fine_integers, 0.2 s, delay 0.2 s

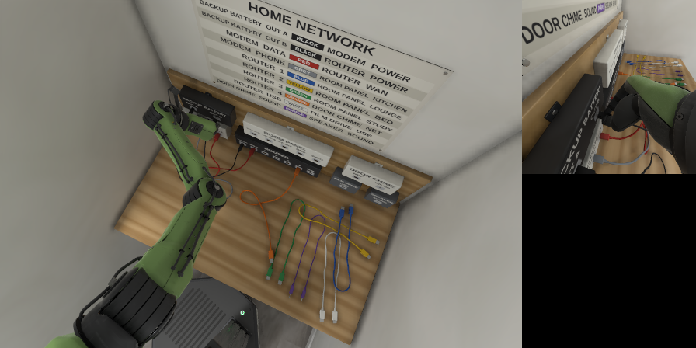R 390 -618 1002, 20 -48 -85, -97 -23 -10, 0, tips 15 36 124, 16 56 126, 6 45 62, -10 43 55. Base. Camera -80 -331 2063, 21 -23 -95, -76 -66 -1
39036,-61834,100168,21760,-17667,6965,0,1493,3614,12391,1597,5612,12574,624,4533,6222,-990,4303,5543,0,0,0

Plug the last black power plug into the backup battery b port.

39635,-62766,100092,21828,-17682,7159,0,1964,7191,10470,2418,1948,10355,620,4537,6218,-986,4224,5598,5,0,1
